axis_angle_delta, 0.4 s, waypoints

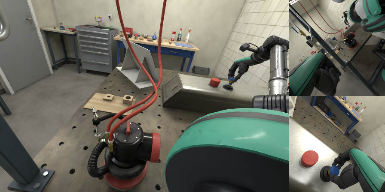R 133 -877 208, 0 0 -100, 59 -80 0, 21, tips 15 26 124, 24 63 126, 5 62 125, -10 43 56, -22 42 51. L 346 315 218, 5 -42 -91, -9 90 -42, 0, tips 21 -44 80, 17 -47 124, 6 -44 74, -10 -40 66, -22 -38 60. Base. Head -50 28. Camera 125 -70 444, 49 -68 -55, -76 -64 11

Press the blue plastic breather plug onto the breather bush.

right position: 0.0 0.0 -1.7; rotation: -0.02 -1.00 0.03 0.8; gripper: 0.6; thumb: 0.3 3.5 -1.4; index: -0.4 -2.1 -0.8; middle: 0.0 -1.5 -0.7; ring: 0.0 0.0 0.0; little: 0.1 -0.1 0.1
left position: 0.0 0.0 0.0; thumb: 0.0 0.0 0.0; index: 0.0 -0.1 0.1; middle: 0.0 0.1 -0.1; ring: 0.0 0.0 0.0; little: 0.0 0.0 0.0
base: 0.0 0.0 0.0
